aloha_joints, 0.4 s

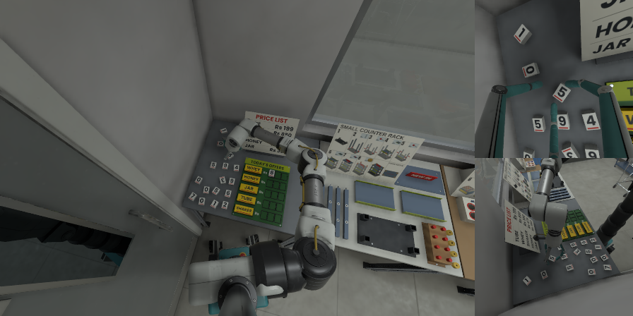R joints 70 26 -88 71 -111 60 18, 659 -29 46, 28 16 -95, -82 -47 -32, 56, tips 0 -34 200, 30 17 200, -29 17 200. Torso joints 449. Base. Camera 45 -13 1155, 45 -5 -89, -12 -99 0
[1.222, 0.458, -1.531, 1.232, -1.940, 1.044, 0.317, 0.32, 0.000, -0.034, 0.200, 0.030, 0.017, 0.200, -0.029, 0.017, 0.200, 0.449, 0.000, 0.000, 0.000]

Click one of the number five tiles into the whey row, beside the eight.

[1.213, 0.449, -1.534, 1.221, -1.957, 1.031, 0.341, 0.32, 0.000, -0.033, 0.200, 0.030, 0.017, 0.200, -0.029, 0.018, 0.199, 0.449, 0.000, 0.000, 0.000]
